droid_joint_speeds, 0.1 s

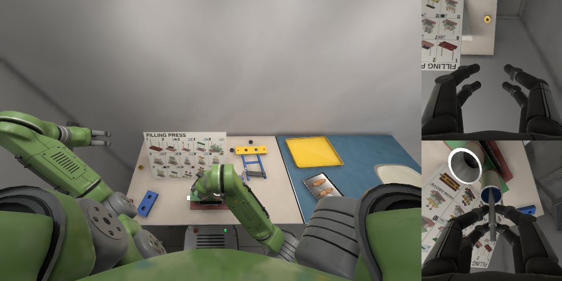R joints -46 -42 53 116 136 132 36, 287 44 1063, 21 32 -92, -81 58 2, 6, tips 18 -10 146, 18 12 146, -18 6 145, -18 -5 146. L joints 48 -16 76 78 140 153 -8, 438 459 1193, 50 0 -87, 0 100 0, 42, tips 19 29 147, 18 -29 147, -18 -28 146, -18 29 146. Torso joints 840. Base. Camera 103 1 1675, 56 0 -83, -1 -100 0

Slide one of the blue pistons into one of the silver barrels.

[0.00, 0.00, 0.00, 0.00, 0.00, 0.00, 0.00, 0.93, 0.000, -0.057, 0.016, 0.000, 0.066, 0.021, 0.000, 0.060, 0.022, 0.000, -0.063, 0.021, 0.00, 0.00, 0.00, 0.00, 0.00, 0.00, 0.00, 0.66, 0.000, 0.000, 0.000, 0.000, 0.000, 0.000, 0.000, 0.000, 0.000, 0.000, 0.000, 0.000, 0.000, 0.000, 0.000, 0.00]
